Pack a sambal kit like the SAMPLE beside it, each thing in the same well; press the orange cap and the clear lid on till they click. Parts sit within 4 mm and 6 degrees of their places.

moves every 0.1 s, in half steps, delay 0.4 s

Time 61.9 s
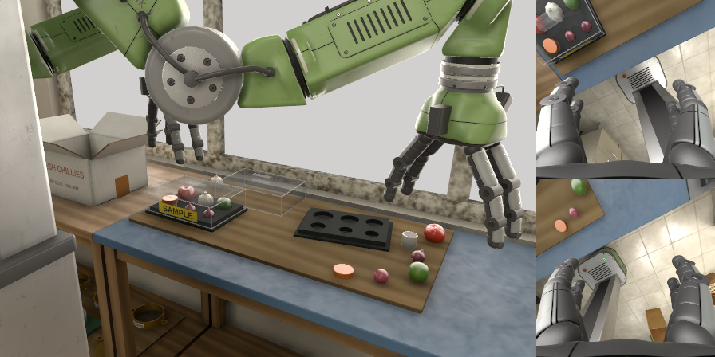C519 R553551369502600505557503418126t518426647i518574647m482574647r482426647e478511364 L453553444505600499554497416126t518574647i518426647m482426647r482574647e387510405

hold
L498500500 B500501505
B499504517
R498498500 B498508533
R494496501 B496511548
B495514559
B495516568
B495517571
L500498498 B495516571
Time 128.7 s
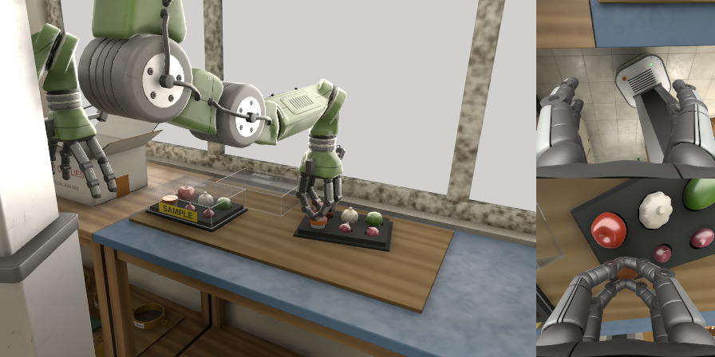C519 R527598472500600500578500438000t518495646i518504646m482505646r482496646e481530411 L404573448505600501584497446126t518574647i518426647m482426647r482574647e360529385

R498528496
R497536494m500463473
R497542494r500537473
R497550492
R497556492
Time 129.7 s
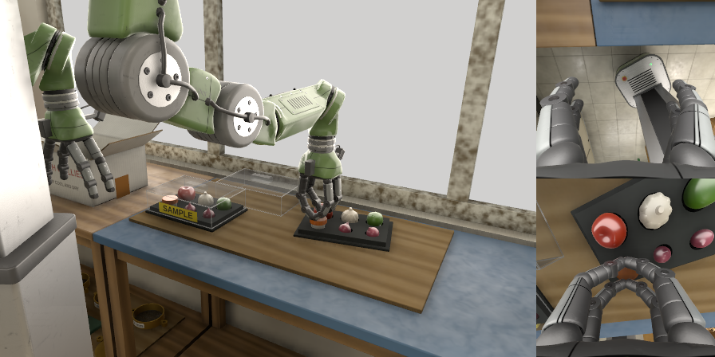C519 R527598472501600502578500438000t518495646i518504646m482505645r482495645e481530411 L404573447505600502584496446126t518574647i518426647m482426647r482574647e360529385

hold
hold
hold
R497518494
R497526494
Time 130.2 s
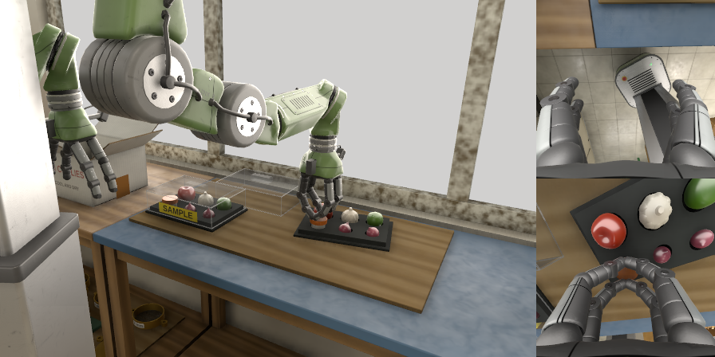C519 R527598473500600500578500438000t518495646i518504646m482505646r482495646e481530411 L405573448505600501584497446126t518574647i518426647m482426647r482574647e360529385

R497532494
R497540494
R495546492
R495554492
R495562492
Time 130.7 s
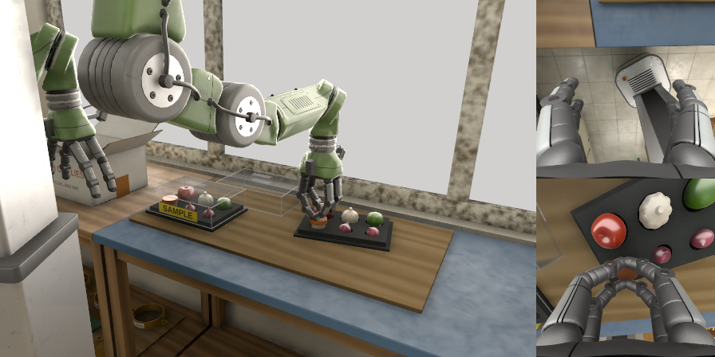C519 R527598473501600501578500438000t518495646i518504646m482505646r482496646e481530411 L404573448505600501584497446126t518574647i518426647m482426647r482574647e360529385

R495568490
hold
R507508507498500500500
hold
R507510507502500500500
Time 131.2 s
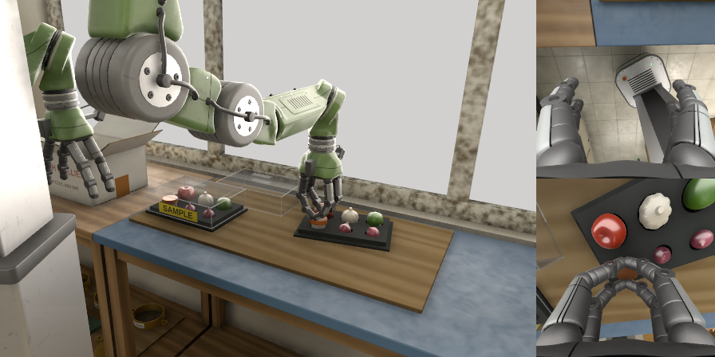C519 R527598473502600502578500438000t518495646i518504646m482505645r482495645e482530411 L404573447505600502584496446126t518574647i518426647m482426647r482574647e360529385

hold
hold
hold
R498510496t500525484i500465474m500464474r500536474
Rt500518489i500473483m500472483r500528483
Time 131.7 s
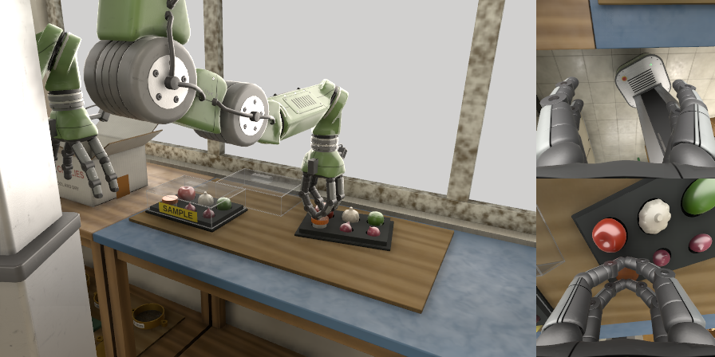C519 R529598474501600501578500438000t518495646i518504646m482505645r482495646e482530412 L405573448505600501584497446126t518574647i518426647m482426647r482574647e361529385

R497506494t500511494i500482490m500482490r500519490
R493500489496500502500t500504497i500492496m500492496r500509496
R493496487t500502498i500496497m500495497r500505497
Rt500493499i500507500m500506499r500494499
Rt500482501i500521502m500519501r500480501
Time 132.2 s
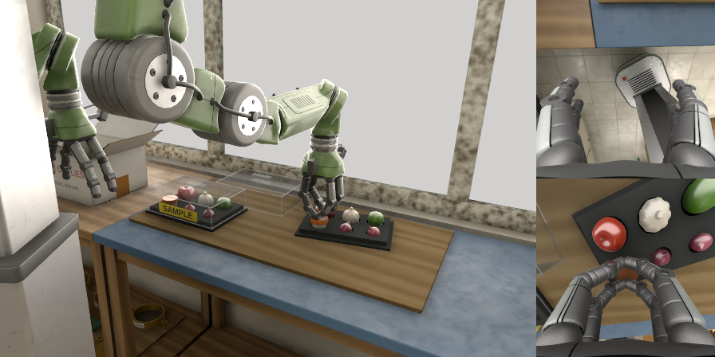C519 R529598474501600502578500438000t518494646i518504646m482505646r482495646e482530411 L405573448505600501584497446126t518574647i518426647m482426647r482574647e360529385

Rt500478501i500525502m500524501r500475501
Rt500484501m500519501r500481501
Rt500494500i500509500m500509500
Rr500498500
Rt500501500
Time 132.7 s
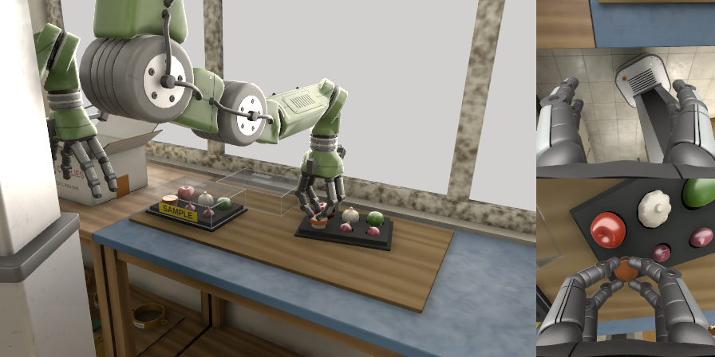C519 R528597472500600500578500438018t518481646i518515647m482516646r482484646e481529411 L405573448505600501584497446126t518574647i518426647m482426647r482574647e360529385

Ri500499499m500499500r500501500
Rt500501500
Rt500501500r500501500
Rm500499500r500501500
Rt500501500
Rt500501500i500499500m500499500r500501500
Rm500499500r500501500
R498504498
R498516496
R498520496t500505500i500496500m500495500r500505500
R498512498t500510500i500490500m500490500r500510500
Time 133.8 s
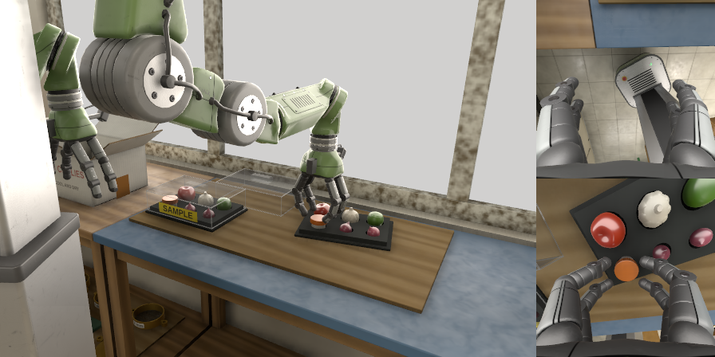C519 R528597472500600500578500438039t518473647i518527646m482528647r482472647e481529411 L405573448505600501584497446126t518574647i518426647m482426647r482574647e360529385

Rt500512500i500488500m500488500r500512500
Rt500503499i500495499m500495499r500506499
Rt500508496i500487495m500486495r500513495
Rt500514493i500479490m500478490r500521490
R500498498t500516494i500478491m500477490r500523490
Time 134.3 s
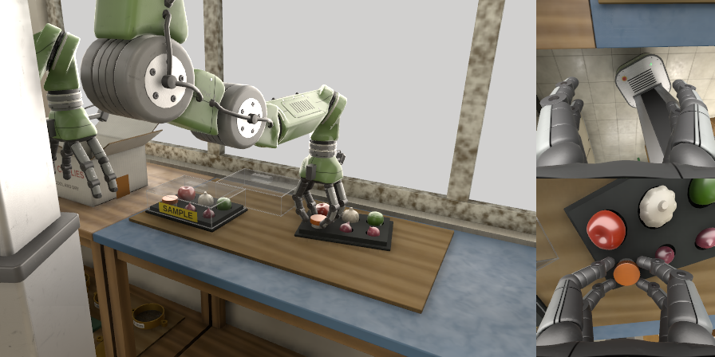C519 R528601472500600500578500438026t518480647i518521647m482521647r482479647e481530411 L405573448505600501584497446126t518574647i518426647m482426647r482574647e360529385

Rr500521491
Ri500481492
hold
Ri500480491
R498494498
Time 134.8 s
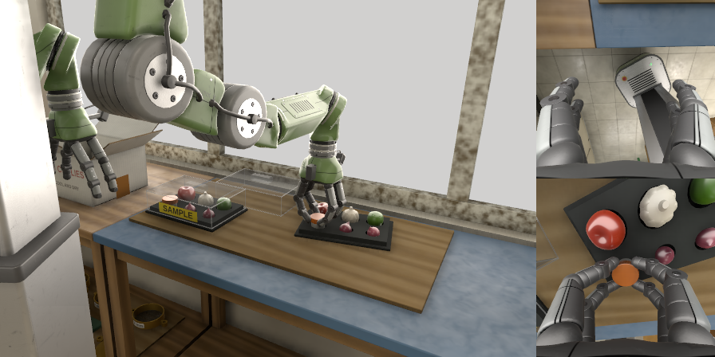C519 R528601472500600500578500438015t519485645i518516645m482516645r482484645e481531411 L405573448505600501584497446126t518574647i518426647m482426647r482574647e360529385

R498488498
R498484498
R500480498
R500482500
hold
hold
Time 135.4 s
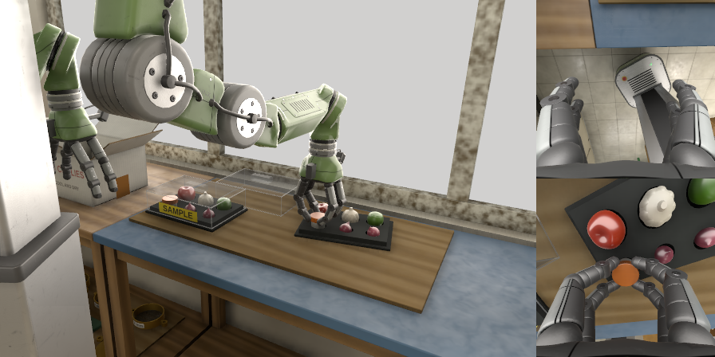C519 R527600472500600500578500438015t519485645i518516645m482516645r482484645e481530411 L405573448505600501584497446126t518574647i518426647m482426647r482574647e360529385

hold
R500500498
R502504498
R502512498
R500518500
R498514498
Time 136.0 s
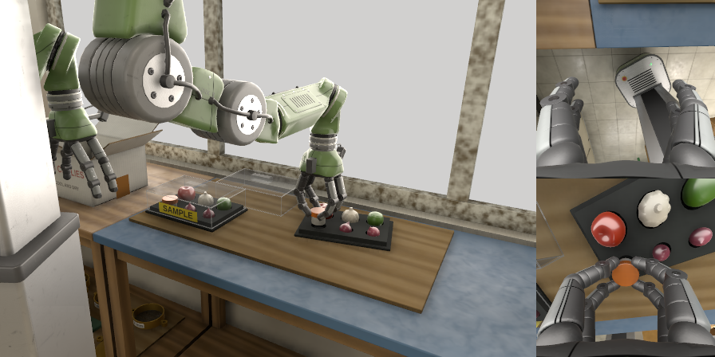C519 R528597472500600500578500438015t519485645i518516645m482516645r482484645e481529411 L405573448505600501584497446126t518574647i518426647m482426647r482574647e360529385

R498506498t499510496i501485494m501484494r501516494
R498502498t500503498i500495498m500495498r500505498
Rt500499500i500501500m500501500r500499500
Rt500499500i500501500m500501500r500499500
Rt500499500i500501500m500501500r500499500
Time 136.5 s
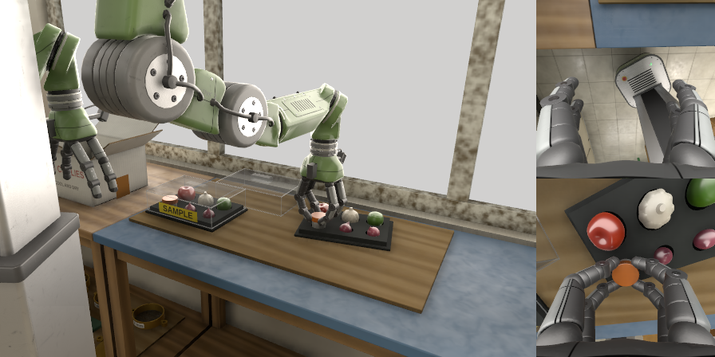C519 R528600472500600500578500438015t519485645i518516645m482516645r482484645e482530411 L405573448505600501584497446126t518574647i518426647m482426647r482574647e360529385

Rt500498500i500502500m500501500r500499500
Rt500494500i500506500m500505500r500495500
Rt499491500i500509500m500508500r500492500
Rt499493501i500507501r500492501
Rm500504501r500495501
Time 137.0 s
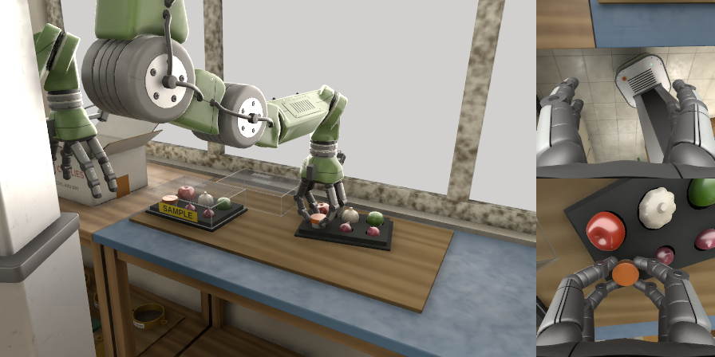C519 R528601472500600500578500438020t519482645i518518646m482519646r482481646e482530411 L405573448505600501584497446126t518574647i518426647m482426647r482574647e360529385

hold
hold
R493464507
R486430516t500502500i500498500m500498500r500502500
R479420526500496500500t500504499i500494498m500494498r500507498
R475436533500490500500t500501500i500499500m500499500r500502500
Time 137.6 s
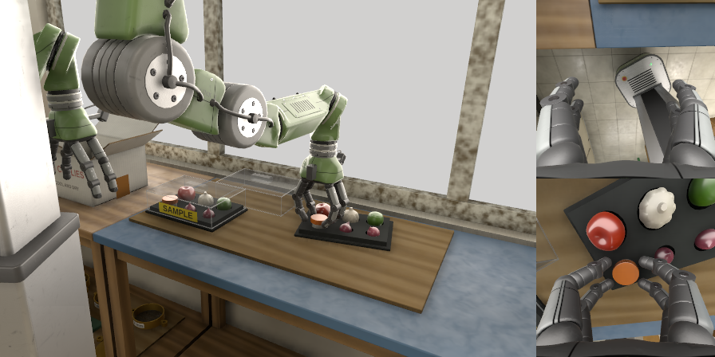C519 R528601472500600500578500438038t518473646i518527646m482527646r482473647e482530411 L405573448505600501584497446126t518574647i518426647m482426647r482574647e360529385

R475456533500480500500
R479476528500468500500i500502501
R479488526500462502500
R479490528500462502500
R477494529500462500500
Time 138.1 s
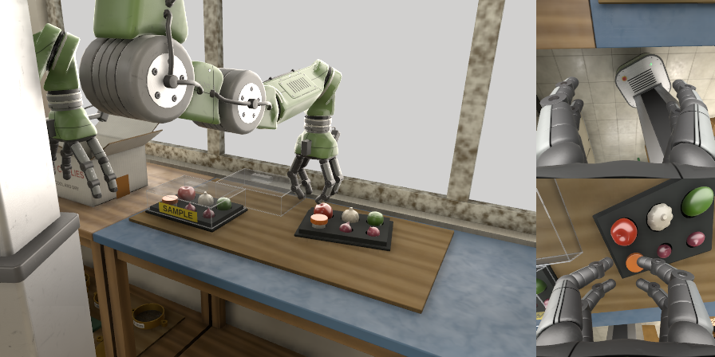C519 R524587478500600500580500441032t518476646i518523646m482523646r482477646e481525413 L405573448505600501584497446126t518574647i518426647m482426647r482574647e360529385

R475498531500462500500
R475498533500462500500
R475498533500464500500
R475498533500464500500e497506524 Le500498500
R473498533502462500500
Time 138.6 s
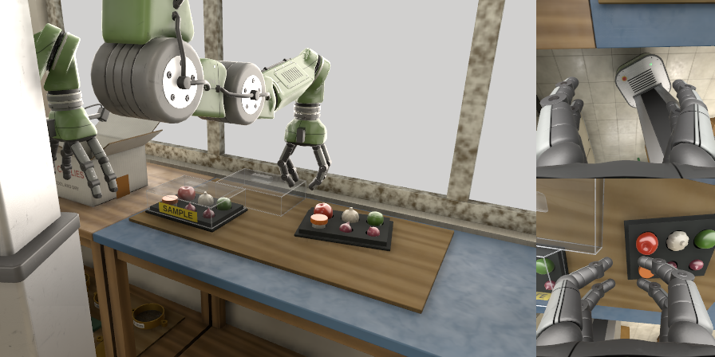C519 R519583486500600500595500469034t518475646i518525646m482525647r482476647e481523418 L405573448505600501584497446126t518574647i518426647m482426647r482574647e360529385

R475498533502462500500
R475498533500462500500
R475498531500462500500
R473498533500462500500
R475498533502464500500
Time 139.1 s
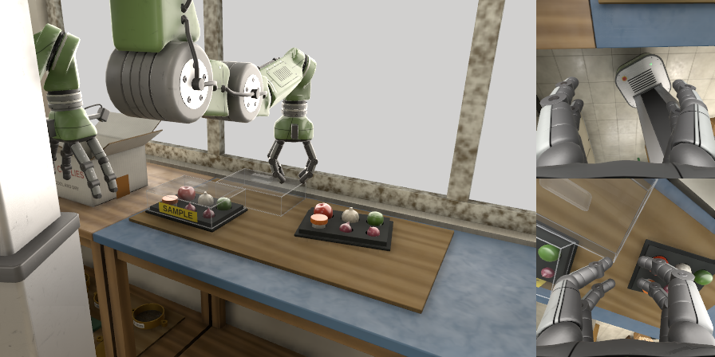C519 R512583495500600500600500503034t518475646i518525646m482525647r482475647e480524425 L405573448505600501584497446126t518574647i518426647m482426647r482574647e360529385

R475498533502464500500
R475498531500462500500
R473498533500462500500
R475498533500462502500
R475498533502462502500
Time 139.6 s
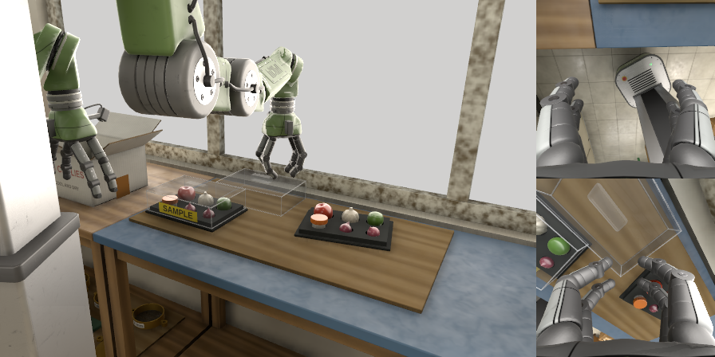C519 R506583504500600500593500537034t518475646i518525646m482525647r482475647e479522432 L405573448505600501584497446126t518574647i518426647m482426647r482574647e360529385

R475498533502462500500
R475498531500464500500
R475496531500464500500
R477496531502466500500
R484498518502478500500
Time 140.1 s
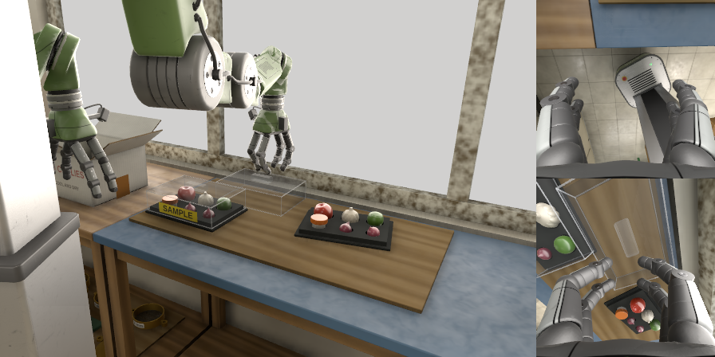C519 R499583513500600500574500567034t518475646i518525646m482525647r482475647e478520439 L405573448505600501584497446126t518574647i518426647m482426647r482574647e360529385

hold
hold
R500498498500500500500
hold
hold
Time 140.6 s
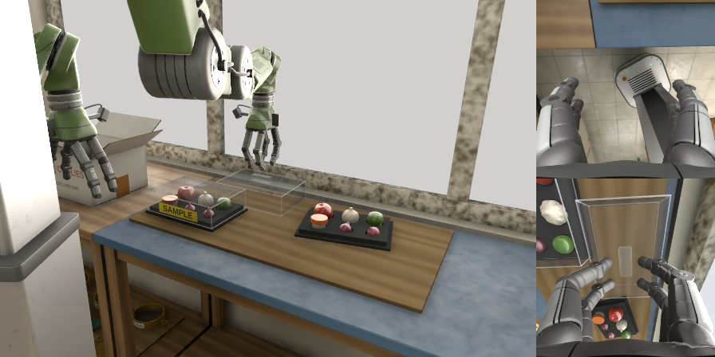C519 R494583521500600500551500586034t518475646i518525646m482525647r482475647e477518446 L405573448505600501584497446126t518574647i518426647m482426647r482574647e360529385

R498532496
R496562496t500502500i500497500m500497500r500503500
R496554496t500508500i500492500m500492500r500509500
R498522498t500512500i500488500m500488500r500512500
R500504498t500509500i500492500m500492500r500504500
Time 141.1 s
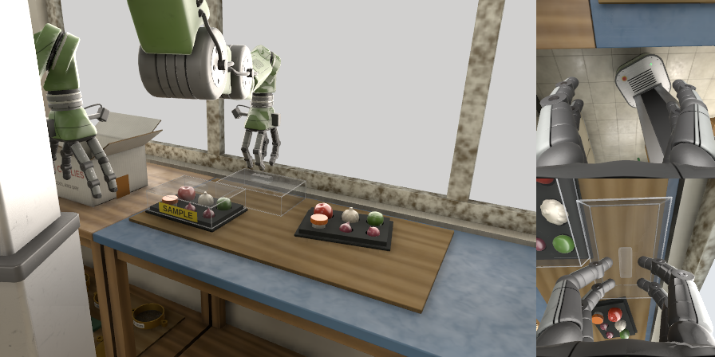C519 R494583521500600500550500586034t518475646i518525646m482525647r482475647e477518446 L405573448505600501584497446126t518574647i518426647m482426647r482574647e360529385

Rt500504498i500492497m500491497r500509497
Rt500512494i500481491m500480491r500521490
Rt500520489i500470484m500470483r500531483
R500496498t500521490m500470484r500532483
R500474498i500471485
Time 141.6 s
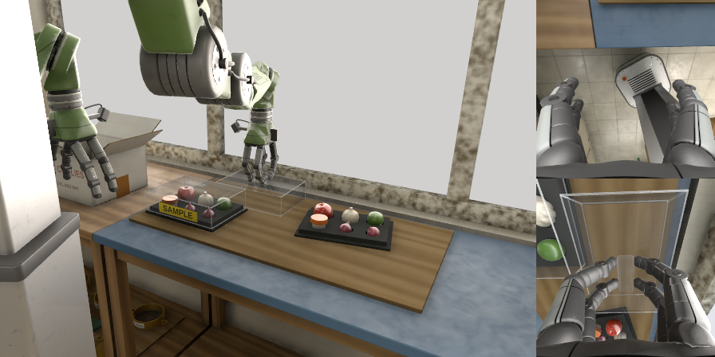C519 R493593521500600500550500586020t518482647i518519647m482519648r482482648e476521446 L405573448505600501584497446126t518574647i518426647m482426647r482574647e360529385

R500450496
R505428491
R512414485e505478491
R516408482e507476491
R516408484
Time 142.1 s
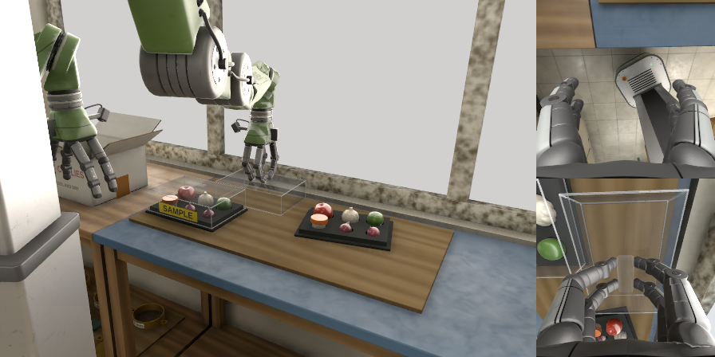C519 R493591521500600500550500586018t518483646i518517646m482517646r482483646e476521446 L405573448505600501584497446126t518574647i518426647m482426647r482574647e360529385

R516406484
R518408482
R524412475
R533418468500498500500
R553440452500494500500
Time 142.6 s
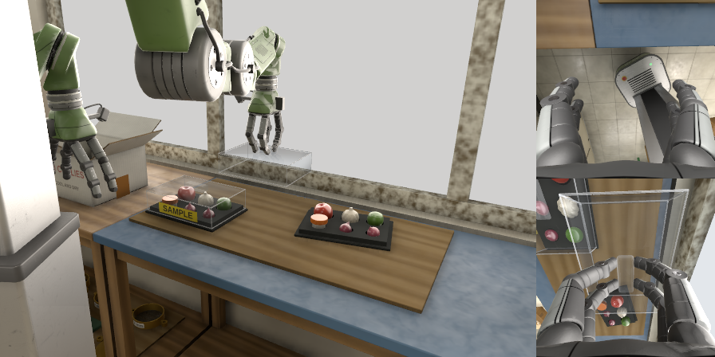C519 R496570518500600501551499586018t518483646i518517646m482517646r482483646e477515443 L405573448505600501584497446126t518574647i518426647m482426647r482574647e360528385

R571464434498490500500
R583482425498488500500
R585492425498488500500
R585498425498488500500e528494459 Le500502502
R585500425498488500500
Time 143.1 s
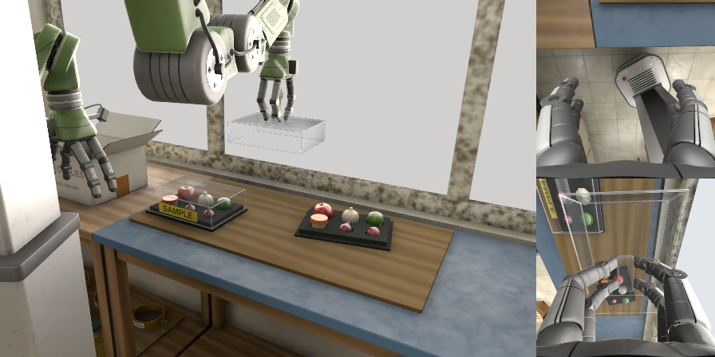C519 R505549511500600501549499587018t518483646i518517646m482517646r482483646e481505439 L405573448505600501584496446126t518574647i518426647m482426647r482574647e360528385

R583500425500488500500
R581506425500488500500
R571528434500488498500
R557560448498492498500
R533588468498496498500
